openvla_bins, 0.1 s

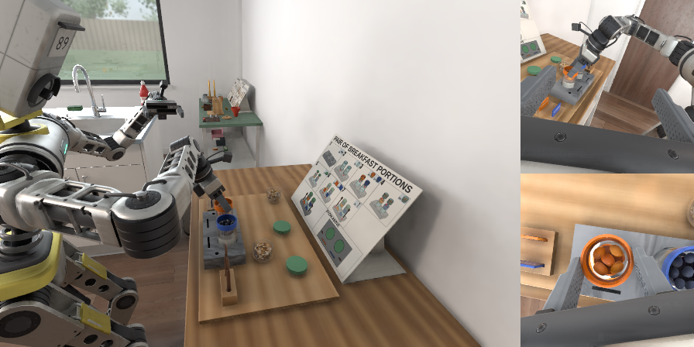R -114 89 775, 36 70 62, 54 38 -75, 55. L -350 -217 943, 44 47 -77, -89 11 -44, 110. Base. Camera 544, 2 -90 -44

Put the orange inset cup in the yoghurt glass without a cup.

128 128 128 128 128 128 167 128 128 128 128 128 128 255 128 128 128
